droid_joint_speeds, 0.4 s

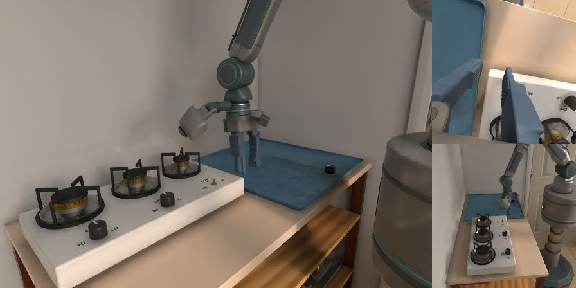R joints -28 40 115 5 30 16, 439 230 108, -10 0 -99, -14 99 1, 41. Torso joints 317. Base. Camera -118 664 387, 81 -51 -28, -54 -84 -3

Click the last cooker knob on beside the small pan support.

[0.49, -0.06, 0.33, -0.07, -0.34, -0.14, 0.54, 0.000, 0.000, 0.000, 0.000]
